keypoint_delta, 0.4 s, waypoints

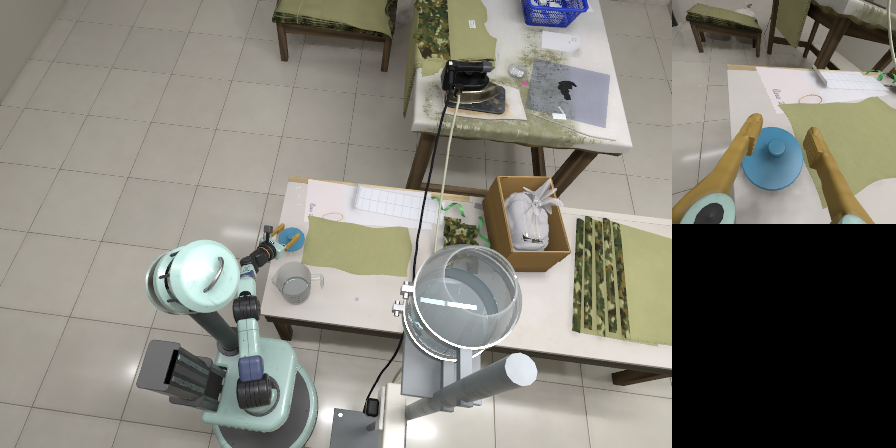R -158 1403 681, 49 44 75, 84 0 -55, 52. Camera 1486, 1 89 46, 100 -1 0

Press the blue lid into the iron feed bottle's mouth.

R503545504499500500499500500
